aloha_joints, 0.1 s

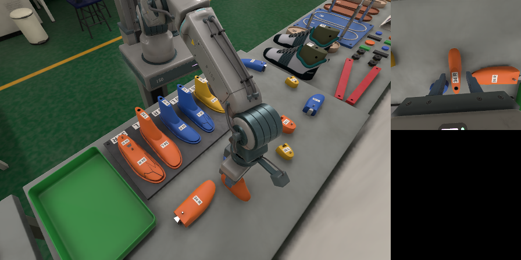R joints 15 55 11 59 -10 66 -14, 717 -118 59, 0 0 -100, 16 -99 0, 49. Torso joints 515. Base. Camera 830 -324 563, -49 33 -81, 57 82 -1
[0.267, 0.965, 0.192, 1.033, -0.176, 1.158, -0.248, 0.45, 0.515, 0.000, 0.000, 0.000]

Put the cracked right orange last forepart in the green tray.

[0.326, 0.866, 0.196, 1.156, -0.168, 1.136, -0.289, 0.65, 0.515, 0.000, 0.000, 0.000]
